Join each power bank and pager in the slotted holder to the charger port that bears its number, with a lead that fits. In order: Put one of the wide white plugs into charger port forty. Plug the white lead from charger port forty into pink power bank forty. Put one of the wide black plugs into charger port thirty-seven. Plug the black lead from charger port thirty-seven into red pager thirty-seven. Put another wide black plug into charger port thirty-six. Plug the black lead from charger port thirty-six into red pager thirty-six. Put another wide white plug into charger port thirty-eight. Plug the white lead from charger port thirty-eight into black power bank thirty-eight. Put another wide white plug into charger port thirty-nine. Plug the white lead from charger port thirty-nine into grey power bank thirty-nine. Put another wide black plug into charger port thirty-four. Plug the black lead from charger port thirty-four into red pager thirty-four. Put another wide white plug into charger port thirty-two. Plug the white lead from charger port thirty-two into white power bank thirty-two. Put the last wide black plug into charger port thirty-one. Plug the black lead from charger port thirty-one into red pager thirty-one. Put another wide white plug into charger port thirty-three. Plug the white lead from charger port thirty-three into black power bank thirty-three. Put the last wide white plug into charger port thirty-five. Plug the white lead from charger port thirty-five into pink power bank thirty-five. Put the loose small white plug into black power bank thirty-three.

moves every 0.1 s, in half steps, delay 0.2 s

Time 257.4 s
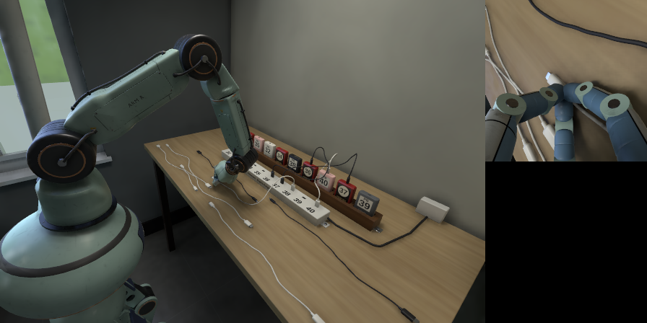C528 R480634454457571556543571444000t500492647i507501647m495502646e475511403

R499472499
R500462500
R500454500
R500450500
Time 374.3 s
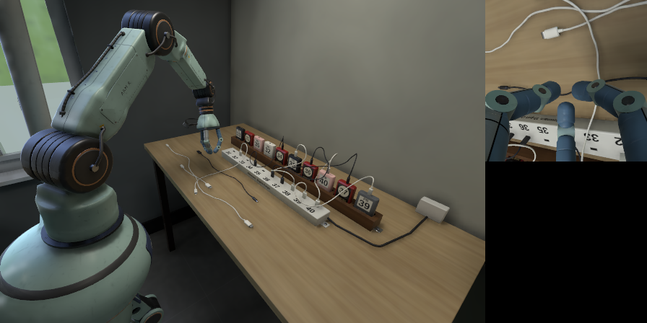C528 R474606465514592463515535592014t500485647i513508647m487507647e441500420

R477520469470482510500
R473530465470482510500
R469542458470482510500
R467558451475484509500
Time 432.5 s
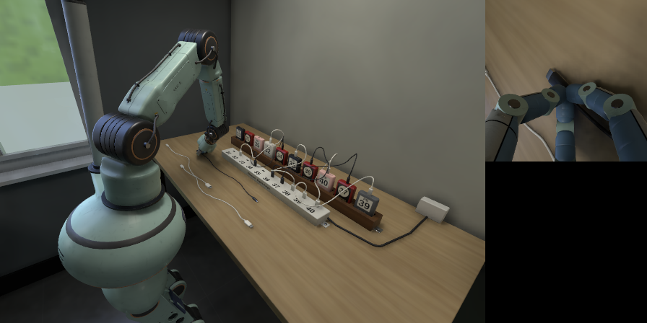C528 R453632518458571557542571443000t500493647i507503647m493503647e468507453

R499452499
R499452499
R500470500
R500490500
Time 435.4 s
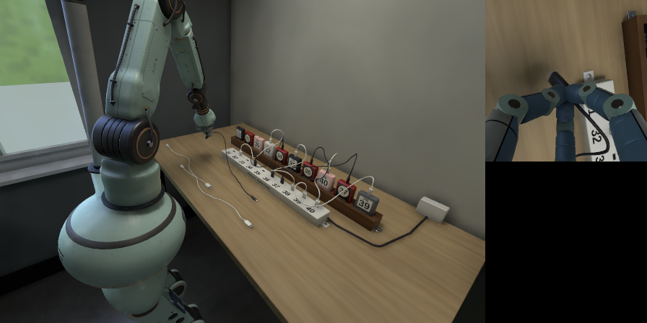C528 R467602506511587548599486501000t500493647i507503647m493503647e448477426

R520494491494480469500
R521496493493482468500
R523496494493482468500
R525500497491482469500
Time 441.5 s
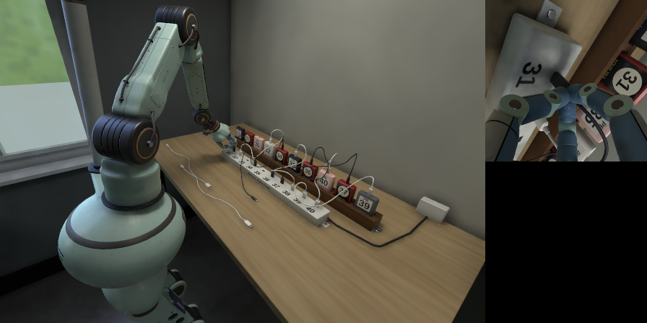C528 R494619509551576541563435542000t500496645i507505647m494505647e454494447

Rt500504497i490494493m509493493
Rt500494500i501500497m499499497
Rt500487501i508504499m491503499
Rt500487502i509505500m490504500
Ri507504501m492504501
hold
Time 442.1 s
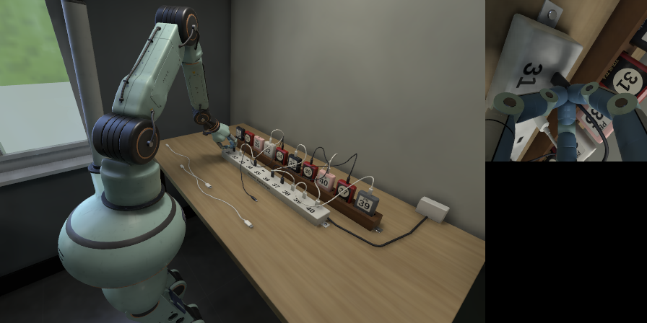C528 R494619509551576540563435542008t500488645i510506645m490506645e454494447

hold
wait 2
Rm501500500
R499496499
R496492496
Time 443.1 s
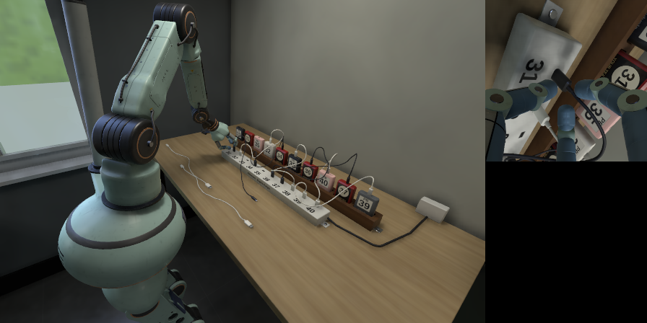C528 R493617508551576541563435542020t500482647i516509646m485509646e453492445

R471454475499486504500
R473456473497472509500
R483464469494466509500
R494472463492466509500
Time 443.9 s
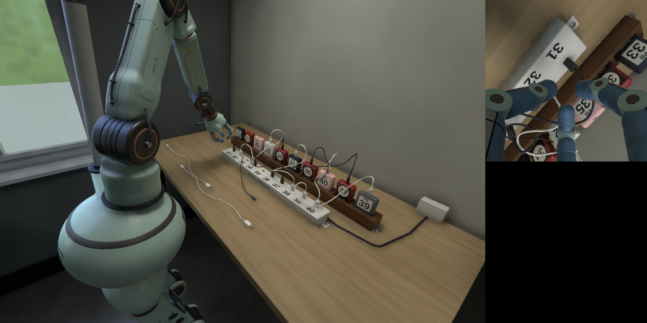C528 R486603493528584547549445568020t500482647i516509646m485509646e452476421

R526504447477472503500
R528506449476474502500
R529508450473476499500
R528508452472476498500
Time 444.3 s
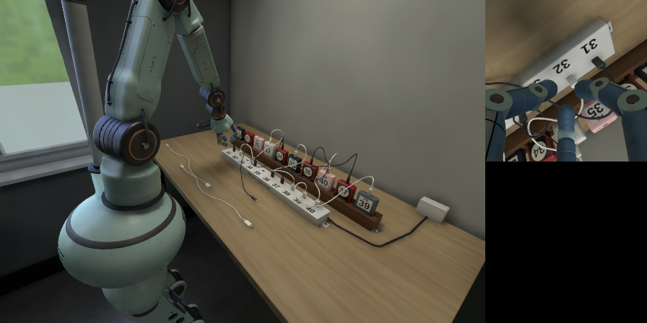C528 R490603483518590539536457583020t500482647i516509646m485509646e454474417

R525506454473476496500
R524504459473476496500
R522504460472476495500
R519504463472478495500
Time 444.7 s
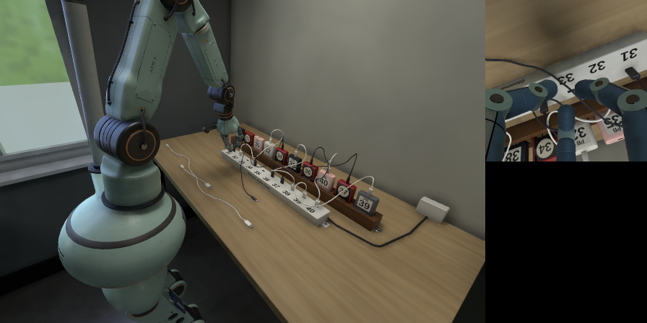C528 R495604472514596523519474595020t500482647i516509646m485509646e456474415

R517504466472478495500
R518504467472478492500
R518504467472478492500
R515504467470478493500
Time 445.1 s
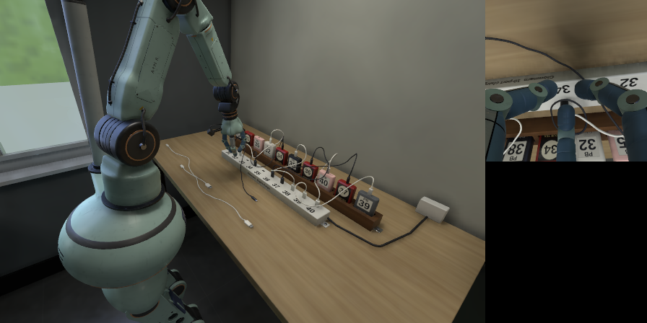C528 R500605464516599505501495600020t500482647i516509646m485509646e458475416

R515504470470480493500
R515506470472480492500
R517508469472480492500
R515508470470480493500
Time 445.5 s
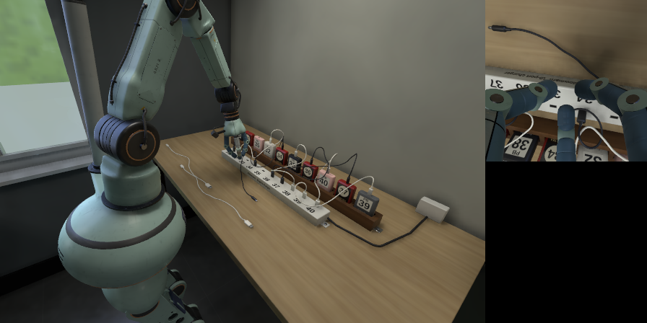C528 R503606456521597487485516598020t500482647i516509646m485509646e459477419

R515510470469480492500
R515512470469480492500
R515516470470482493500
R515520467469484495500
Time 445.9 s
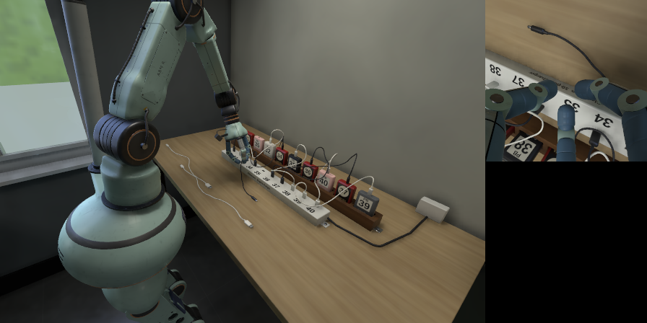C528 R508608448531589468471541586020t500482647i516509646m485509646e462481426

R516530463467484496500
R518540462467486496500
R521552459467488499500
R521558459467490502500
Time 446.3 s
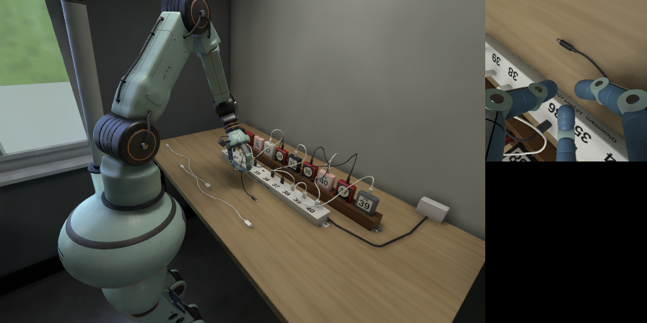C528 R511613441537580454464559572020t500482647i516509646m485509646e465486432

R514540472479494502500
R506516489
hold
hold
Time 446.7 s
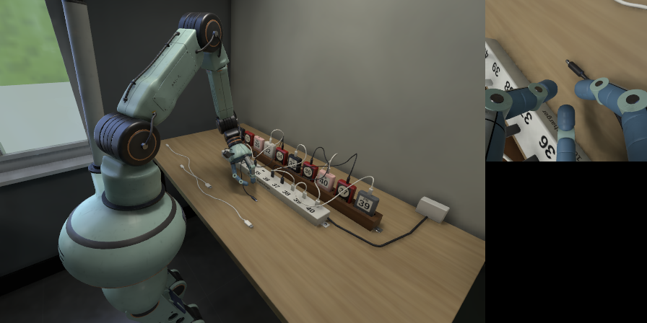C528 R515622434540571442459570558020t500482647i516509646m485509646e472497441

R505526477
R511550457500498500500
R508546466
R503528486
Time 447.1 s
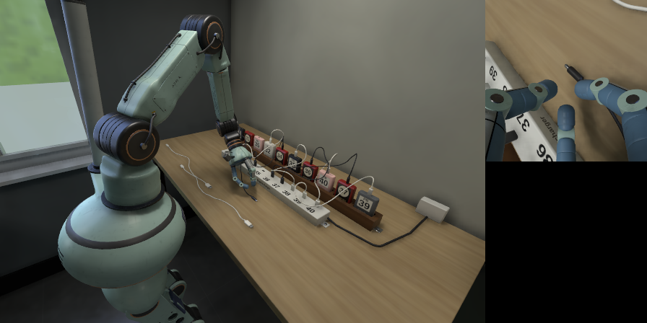C528 R516627429540571442459571558020t500482647i516509646m485509646e475501442

R500516497
R501512499
R501508499
R501506499
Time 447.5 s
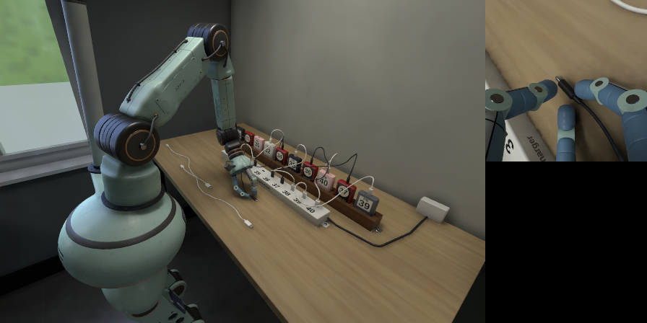C528 R516632427541571442459571558020t500482647i516509646m485509646e477504443

R503504497
R504502496
R503500494m499500501
R503502494
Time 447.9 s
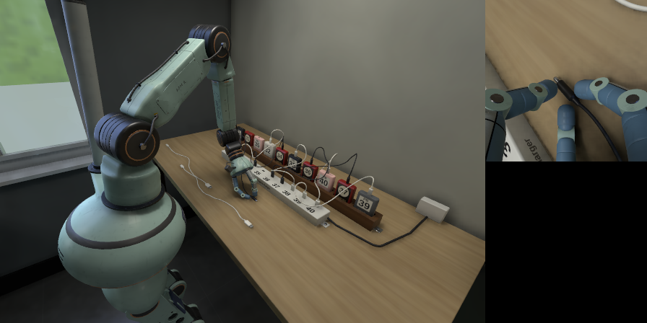C528 R517633427541571442459570558020t500482647i516509646m485509646e478505444

R503504497
R501506499
Ri500501501m499502501
hold
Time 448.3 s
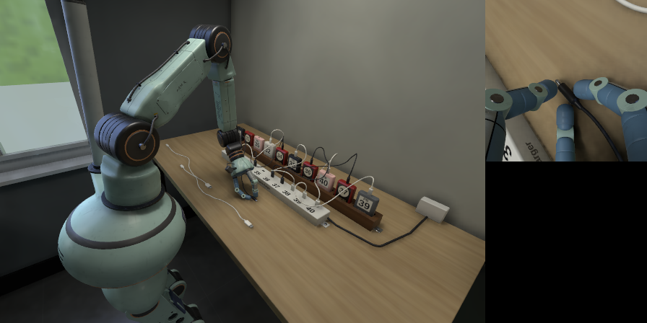C528 R517633426540571442459570558019t500482647i515508646m485507646e479505443

Ri501503502m499504501
hold
Rt500505500i496500501m504501501
R501506499m504500501
Rt500505500i495499500m504499500
R500506500t500505500i495499500m505499500
R500506500t500505500i500502500m500502500
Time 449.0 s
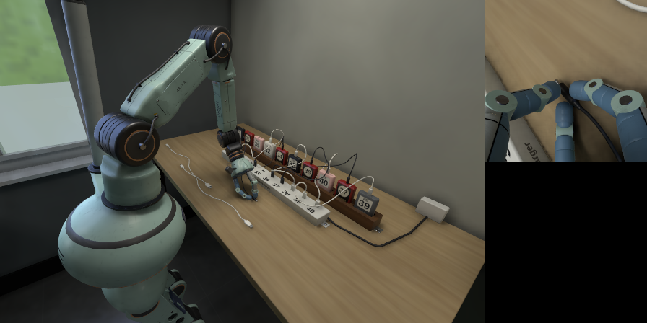C528 R517634426541571442459570558010t500487647i512505646m488505646e479505443

Rt500505500
Rt500505500
Rt500503498i495500499m505501499
Rt500508495i487496494m513496494
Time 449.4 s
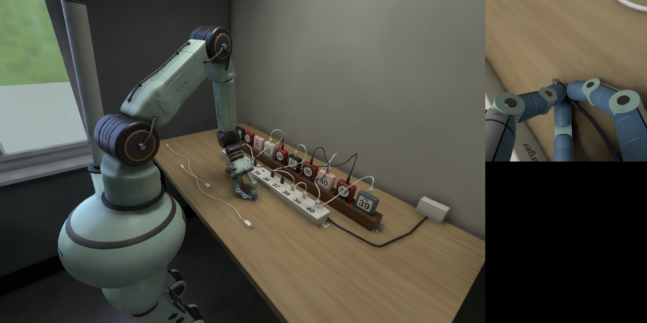C528 R517634426541571442459571558006t500491647i511503646m488503646e479505444

Rt500513491i481492489m519492489
Ri481492488m520492488
R500498500m519493489
R500492500
R500484500t500510494i481493488
R500476500t500508496i480493488m519492488
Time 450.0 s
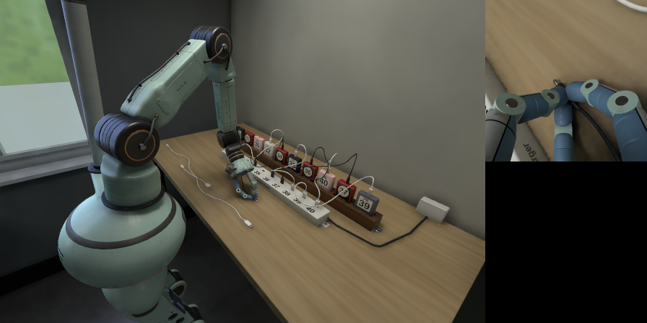C528 R517633426541571442459570558001t500496644i510502645m490503645e479505443

R500466500
R500458500
R500452500m520493488
R500452500
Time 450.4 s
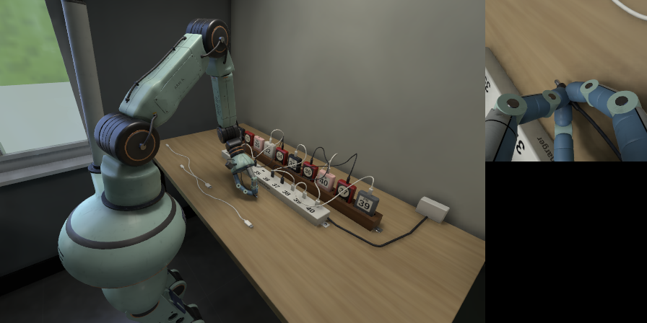C528 R517626426541571443459570558001t500496644i510503645m489503645e476499440

R499470499499500499500
hold
hold
R501500501500500500500t500507496i479494487m521493487
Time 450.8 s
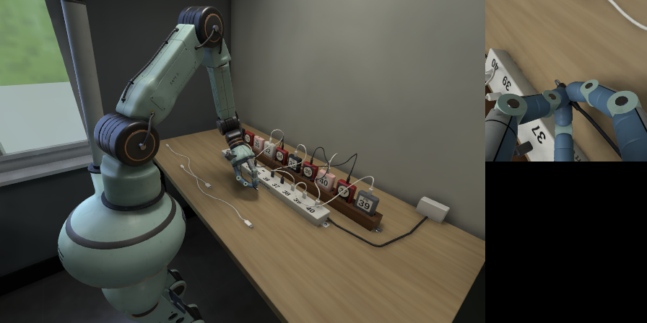C528 R517620425541571442459571558001t500496644i510503645m489503645e473494436

R499498504503502500500
R488484519513510498500
R476468536523518497500m520494488
R471462544527522495500
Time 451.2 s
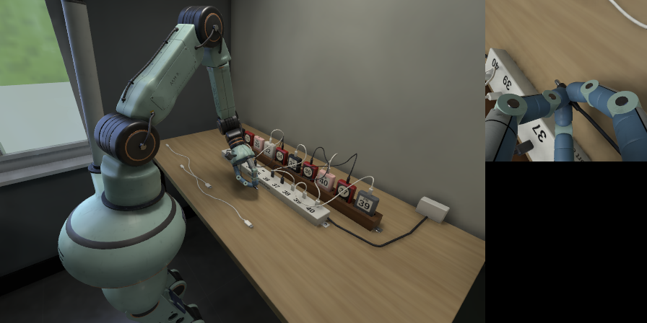C528 R516618427540573444461569562001t500496644i510503645m489503645e472492435

R471462547528522497500
R471460547530524495500
R471460544530524495500
R469462546528522497500t500506497i478494487m521494488
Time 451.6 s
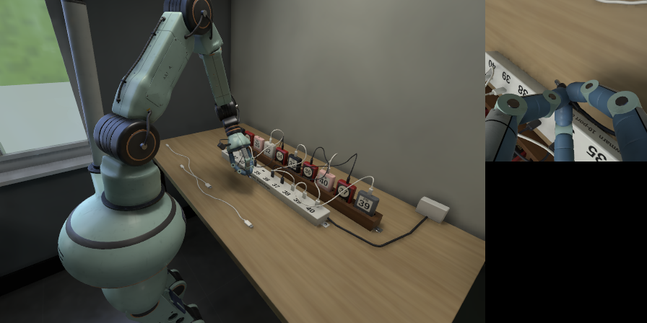C528 R510610438534582454475555580001t500496644i510503645m489503646e464484429

R471462544528522497500
R472462548530524495500
R474464547528524497500
R478466548528522497500
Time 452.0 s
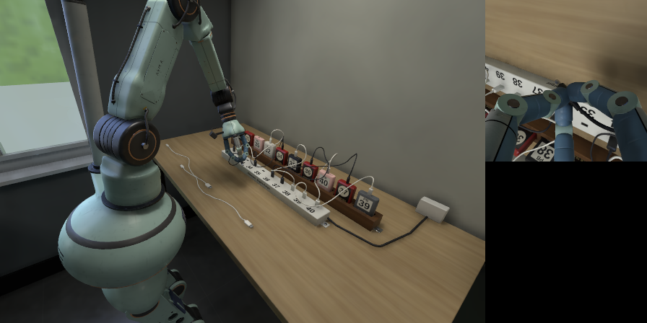C528 R504603447531589466490539592001t500496644i509503646m489503646e459479423

R479466553528522497500t500505497i478495486m522494487
R481466554528522497500
R482468558531522497500i478495487m523494486
R485470561531524497500
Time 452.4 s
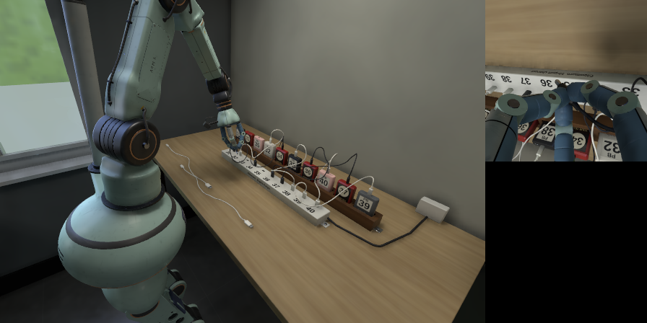C528 R498595460529594482509517598001t500496644i509503646m489503646e452474417

R488470561528522497500m522495487
R489472562528522497500t500504498
R491474564530522495500
R491472564530522495500m523495486
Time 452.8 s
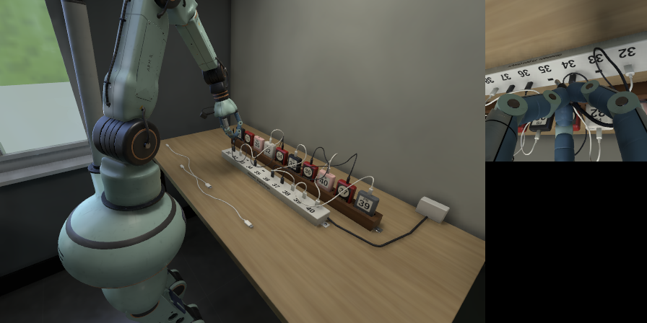C528 R496588474530595498526494596001t500496644i509503646m489504646e449473414

R489472562528522497500
R490474565530522495500
R492476565530522495500t500503498i477495486
R497480569530522495500
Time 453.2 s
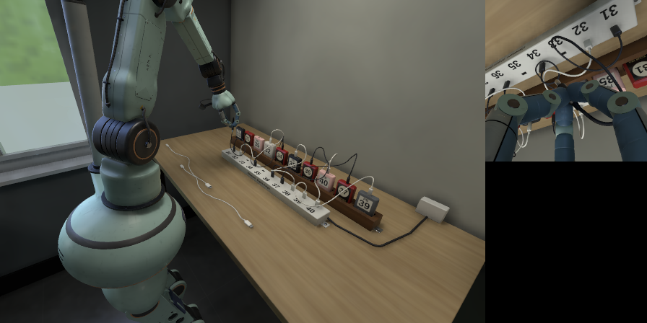C528 R494583486533594511540476588001t500496644i510503646m490504646e448472414

R502486569528522497500
R512496576530522495500t500503499
R524508579530522495500
R536522583527522495500
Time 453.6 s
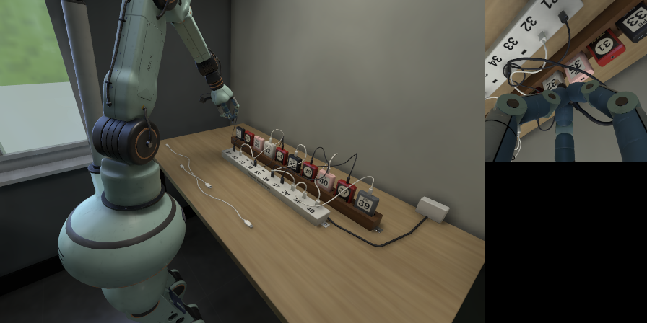C528 R495579504540588526554455571001t500496644i509503646m490504646e448474420

R546534584525520497500
R552544581523516497500
R553552574521514495500
R552568562516510496500
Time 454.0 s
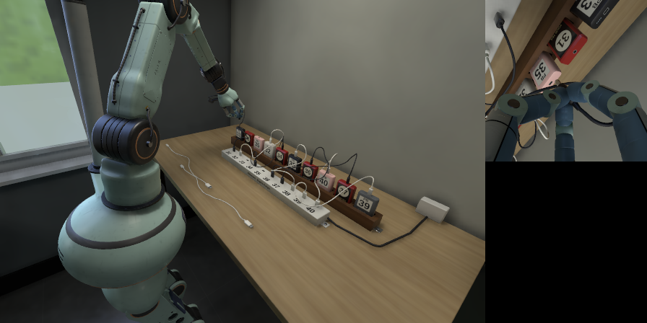C528 R504585522547582534562442553001t500496645i509503646m490504646e452483434

R544576546508506497500
R527552524m524495485
Ri476496485
hold
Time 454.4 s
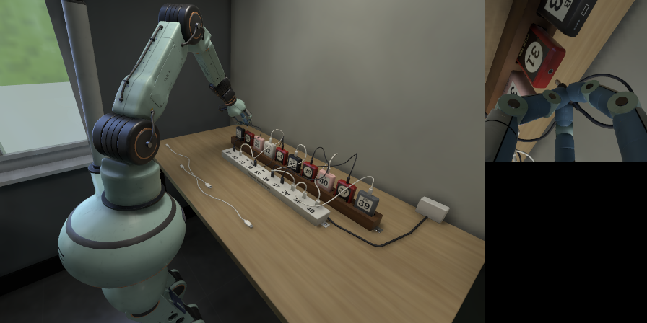C528 R512598532550578537564438545001t500496645i510503646m490504646e458494445

Rt500502499
hold
hold
hold
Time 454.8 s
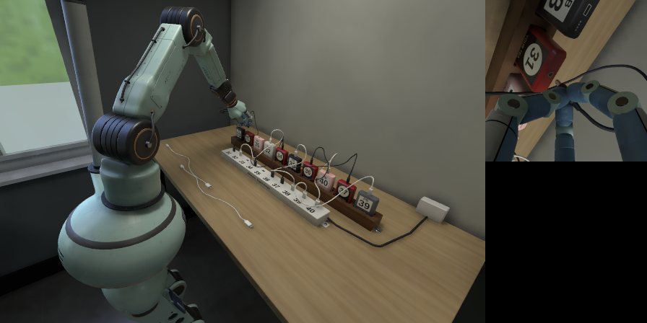C528 R513598532550578538564437545001t500496645i509504646m490504646e458494445

hold
hold
hold
R508508500
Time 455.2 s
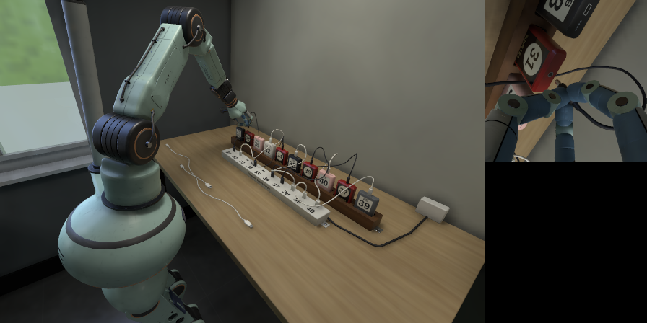C528 R513598532550578538564437545001t500496645i509504646m490504646e458494445

R516514498
R513516498
R503512500
R499506501
hold
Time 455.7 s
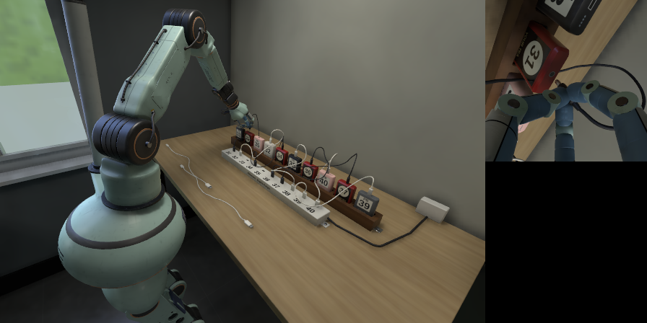C528 R515601532550578538564437545001t500496645i509504646m490504646e460496447

R500500500
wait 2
R500502500
R499504501
R499506501
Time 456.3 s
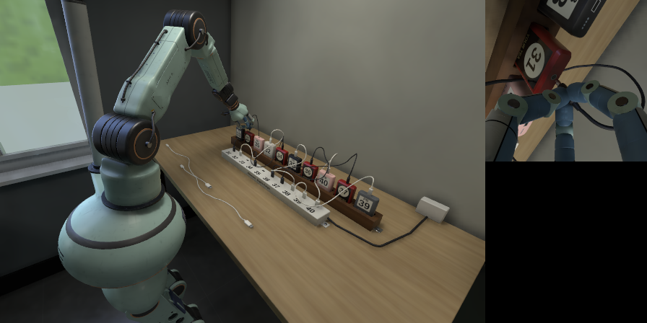C528 R515602532550578538564437545001t500496645i509504646m490504646e460496447

R500506500
R500506500
R500506500
Ri476495485
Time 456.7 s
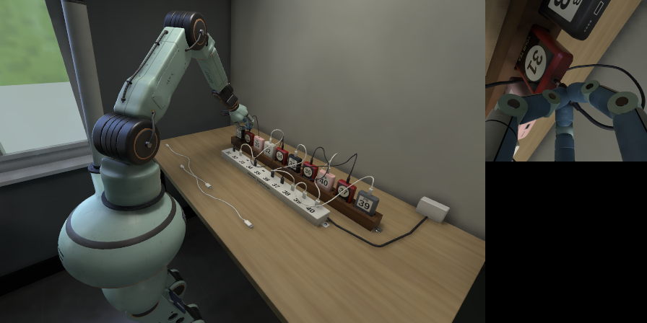C528 R515603532550578538564437545001t500496645i509504646m490504646e460497447

hold
hold
hold
hold
